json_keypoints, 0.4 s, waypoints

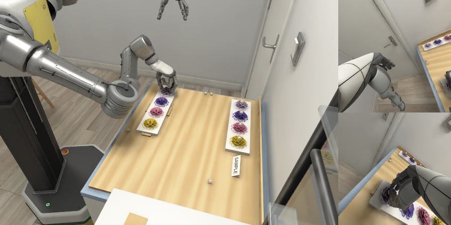R 604 10 63, 0 0 -100, 93 -36 0, 30, tips 15 26 134, 26 72 136, 7 73 135, -11 43 69. L 643 191 336, 0 0 -100, -100 0 0, 104, tips 9 10 133, 25 -112 135, 6 -113 135, -11 -113 131. Base. Camera 524 -952 702, 8 77 -64, 100 -9 1
{"right": {"points": [603.6, 10.0, 182.8, 580.2, 18.9, 62.8, 626.9, 0.9, 62.8], "thumb": [14.6, 26.3, 134.1], "index": [25.9, 71.8, 135.9], "middle": [7.1, 73.1, 135.1], "ring": [-10.8, 43.4, 69.4]}, "left": {"points": [642.8, 190.8, 455.7, 580.7, 190.8, 335.8, 704.4, 190.8, 335.6], "thumb": [8.8, 9.9, 133.1], "index": [24.9, -112.5, 134.8], "middle": [6.5, -112.5, 135.3], "ring": [-11.4, -113.3, 131.3]}, "base": [0.0, 0.0, 0.000]}

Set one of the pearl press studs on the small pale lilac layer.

{"right": {"points": [603.7, 10.0, 182.9, 577.6, 19.8, 62.9, 629.6, -0.2, 62.9], "thumb": [14.7, 25.8, 134.1], "index": [25.9, 77.7, 135.9], "middle": [7.1, 76.8, 135.1], "ring": [-10.8, 43.5, 69.8]}, "left": {"points": [642.8, 190.3, 455.7, 580.8, 190.4, 335.8, 704.5, 190.4, 335.6]}, "base": [0.2, -0.5, 0.000]}
